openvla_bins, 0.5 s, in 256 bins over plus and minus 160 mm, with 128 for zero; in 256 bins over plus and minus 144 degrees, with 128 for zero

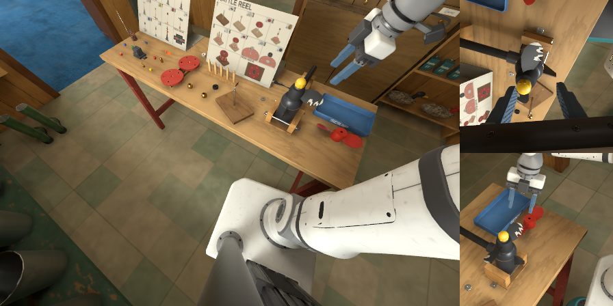R 303 -233 436, -20 26 94, -23 92 -31, 56. Camera 602, 0 -43 -90

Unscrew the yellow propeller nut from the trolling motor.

87 93 163 122 131 109 131
